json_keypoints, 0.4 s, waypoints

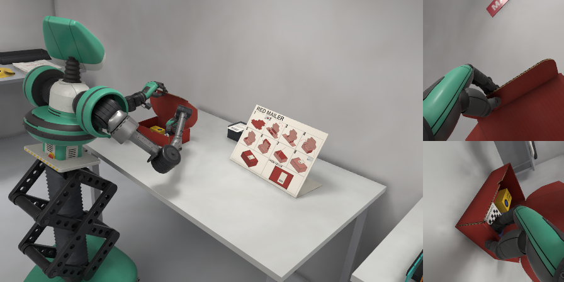R 538 -125 56, 39 1 -92, -1 100 1, 3, tips 16 37 124, 26 55 126, 9 56 124, -10 43 56, -22 42 50. L 586 14 252, 91 0 -41, -41 -1 -91, 0, tips 16 -42 123, 25 -53 126, 6 -54 125, -10 -43 56, -22 -42 51. Base. Camera -749 -1347 858, 72 55 -42, 63 -77 6
{"right": {"points": [491.4, -126.6, 166.9, 538.1, -137.0, 56.2, 537.9, -113.8, 56.4], "thumb": [16.5, 37.2, 124.4], "index": [25.9, 55.1, 126.1], "middle": [9.3, 55.6, 124.3], "ring": [-10.0, 43.1, 55.5], "little": [-21.9, 41.7, 50.5]}, "left": {"points": [476.2, 13.7, 300.8, 581.7, 14.1, 242.6, 589.9, 14.3, 260.9], "thumb": [15.5, -42.3, 123.5], "index": [25.0, -53.5, 126.3], "middle": [6.4, -53.9, 124.8], "ring": [-9.7, -43.2, 55.6], "little": [-22.1, -41.8, 50.6]}, "base": [0.0, 0.0, 0.000]}

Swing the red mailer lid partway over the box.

{"right": {"points": [492.5, -126.5, 164.0, 538.6, -135.5, 53.1, 538.4, -115.5, 53.2], "thumb": [22.5, 74.2, 104.4], "index": [19.1, 35.0, 116.6], "middle": [5.0, 40.3, 115.9], "ring": [-10.2, 43.4, 55.4], "little": [-21.2, 40.9, 50.9]}, "left": {"points": [468.7, 13.5, 239.6, 584.4, 15.0, 206.3, 588.4, 15.1, 226.1], "thumb": [18.5, -74.7, 105.1], "index": [18.3, -32.0, 115.9], "middle": [4.7, -36.9, 114.8], "ring": [-9.8, -43.4, 55.5], "little": [-21.7, -41.8, 50.6]}}
